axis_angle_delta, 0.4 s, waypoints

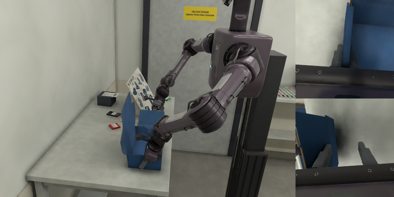R 415 -174 80, 30 69 -66, -5 -68 -73, 58. L 446 164 28, 41 -13 -90, -7 -99 12, 9. Base. Camera 407 1116 742, 2 -93 -37, -100 -4 3

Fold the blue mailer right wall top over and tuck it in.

right position: 0.1 3.4 -2.0; rotation: 0.99 -0.10 0.00 7.7; gripper: 5.8
left position: -0.1 -0.2 -0.1; rotation: 1.00 -0.08 0.01 4.4; gripper: 0.0
base: 0.0 0.0 0.0
